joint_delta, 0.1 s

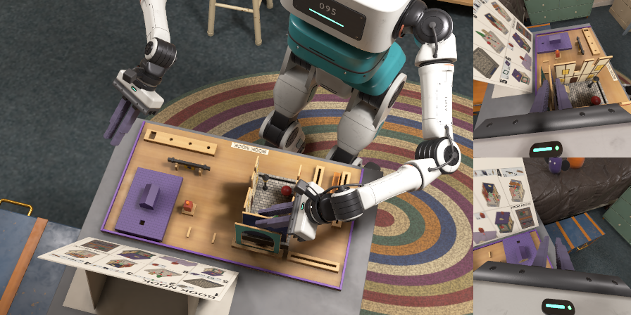R joints 78 49 -73 97 -138 72 60, 674 -296 213, 73 -13 -67, -18 -98 0, 18. L joints 59 35 -43 75 -92 75 -43, 618 134 158, 25 -66 -71, -93 -37 1, 18. Torso joints 338. Base. Camera 1112 441 1550, -38 -29 -88, -58 81 -2

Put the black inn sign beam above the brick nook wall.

L525518509514516530517500 B500500500
